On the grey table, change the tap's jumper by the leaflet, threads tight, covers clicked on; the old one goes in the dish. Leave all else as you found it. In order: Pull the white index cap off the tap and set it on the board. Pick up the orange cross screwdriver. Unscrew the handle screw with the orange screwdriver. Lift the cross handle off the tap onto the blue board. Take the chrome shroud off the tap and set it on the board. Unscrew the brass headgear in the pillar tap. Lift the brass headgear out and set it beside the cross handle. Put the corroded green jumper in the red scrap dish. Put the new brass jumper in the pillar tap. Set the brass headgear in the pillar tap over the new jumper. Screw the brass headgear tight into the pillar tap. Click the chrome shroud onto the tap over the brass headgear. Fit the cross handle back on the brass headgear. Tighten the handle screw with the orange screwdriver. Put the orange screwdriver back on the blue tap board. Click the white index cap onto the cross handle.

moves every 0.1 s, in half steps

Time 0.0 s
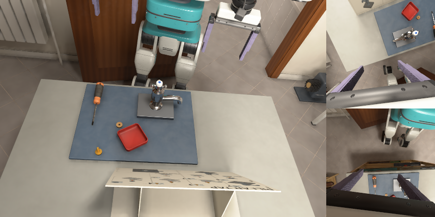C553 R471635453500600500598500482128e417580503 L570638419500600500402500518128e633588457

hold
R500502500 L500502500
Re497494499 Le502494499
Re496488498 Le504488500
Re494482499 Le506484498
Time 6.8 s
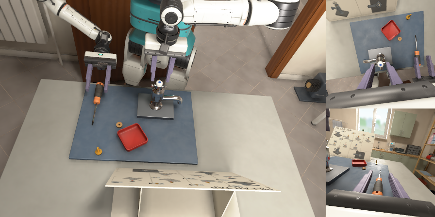C553 R456688406501516401400499498060e394639493 L516658401500600500400500499042e591583404

hold
hold
R502510496497500499500 L500508500
R501524494493500500500 L500516500
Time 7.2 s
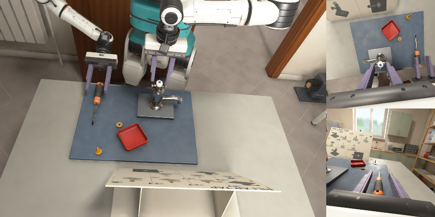C553 R456689406500515401400500500060e395641493 L516659401500600500400500499042e591583404

R501536494491500501500e519526485 L501524502
R501540494491500501500e525530484 L501528502
R500536493491502501500e523528488 L500524500
R500528496493502500500 L500516500
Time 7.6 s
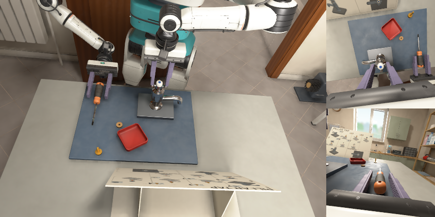C553 R456697405499508400400500501060e399647490 L517664401500600500400500499042e591586403

R501516497 L500510500
R500506500
hold
R498504501500500500460 L500500500500500500460
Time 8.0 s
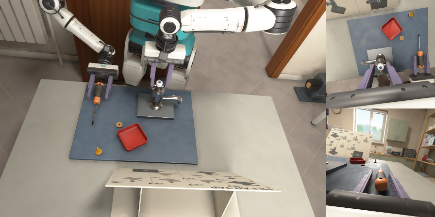C553 R456698404499505400400500501060e401649489 L517666401500600500400500499042e591587403

R498504501502500499460 L500500500500500500460
R498504501503500501460 L500500500500500500460
hold
R498504501503500501460 L500500500500500500461
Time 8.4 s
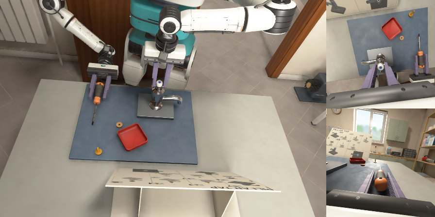C553 R456698404499505400400500501034e401649489 L517666401500600500400500499023e591587403

R498504501503500501466
hold
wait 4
R498494501 L499494498
R498480501 L500486500
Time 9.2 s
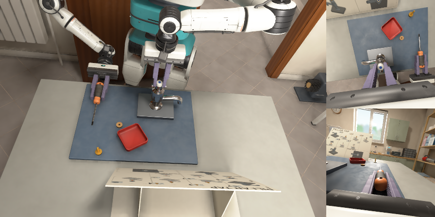C553 R456698404499506400400500501032e400648490 L517665401500600500400500499023e591587403

R498454501502500499500 L500474500
R499436498501500494500 L505470497
R499430484505500471500 L524470482
R497436469512502440500e473456503 L547476465e545490514
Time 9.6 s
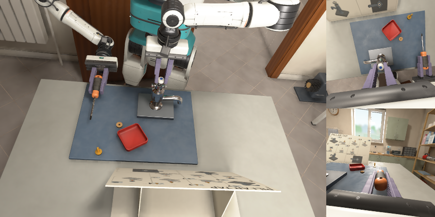C553 R456686403499509400400510502032e395642492 L519659399500600500400500499023e594584404

R501450461515504419500e477458501 L571494447e561500518
R505464459517504408500 L588510437
R508464461518504405500 L594520432
R514456467518506405500 L591528434
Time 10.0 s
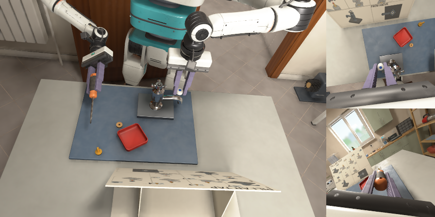C553 R457677394507521402428569510032e391634493 L537660386499600501400499499023e608587409

R518448469520508406500 L574554445
R520438473520508406500 L556582457
R522428472520510406500e491472494 L531604475e507536500
R525420472523514407500 L511612491
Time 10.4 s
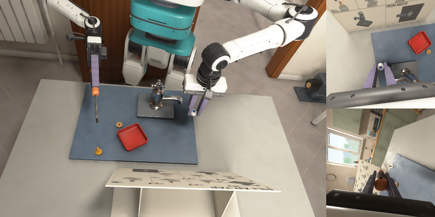C553 R461663388518527405493596526032e389629493 L549677377500600501400500499023e614595410

R523416473528518413500 L500606500
R520422473531522426500 L498592501
R515442471536528446500 L500564500
R511468476544534462500 L500540500
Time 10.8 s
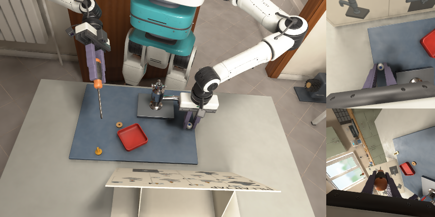C553 R466647382519538410550575543032e390623484 L549697376500600500400500499023e612603409

R510492486554542473500e542462395 L500526500
R512504500562550479500e561452380 L500518500500500500519
R522500512560560476500 L500510500
R533490522554570470500
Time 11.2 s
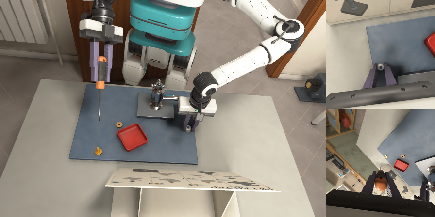C553 R469645381500572431580542543032e403614459 L549701376500600500400500499023e611606408

R544480524542578466500e596466410
R555476522533584462500e584440432
R561472520525586460500e570410453 L500500500e499496498
R565472523517588460500e560398471 Le500496500
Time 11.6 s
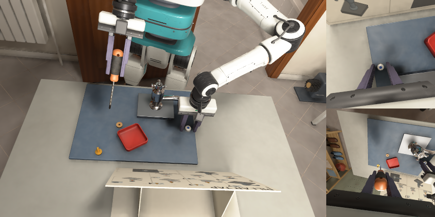C553 R480640386488590458599509491032e422601443 L549701376500600500400500499042e611605408

R570472524516590461500e559412481
R572472523514592463500e563438483
R574476526513592465500e563448488
R573478529514592470500e560462490 L500498500
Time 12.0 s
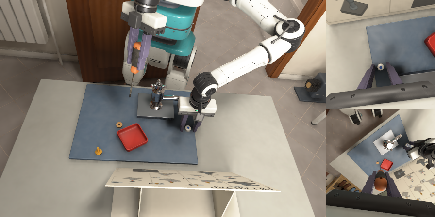C553 R496634391490597476569490429032e436585439 L549701376500600500400500499042e611605408

R573478532516590473500e559468493 L500484500
R571480533518586476500e559468495 L500468500498500501534
R562482529515574483500e547476499 L504442500
R548486526512560490500e535474503 L511416498
